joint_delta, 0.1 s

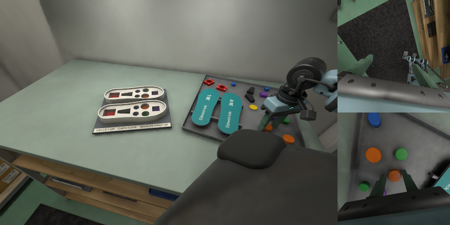R joints 125 126 -96 127 -92 91 -149, 206 -560 22, 0 1 -100, 50 87 1, 45. L joints 38 121 15 99 125 -106 15, 359 480 320, 0 0 -100, 0 -100 0, 110. Torso joints 375. Base. Head -41 44. Camera 187 -55 421, 54 -48 -69, -66 -75 0

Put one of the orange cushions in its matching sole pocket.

R500500500500500500500483 B500500500
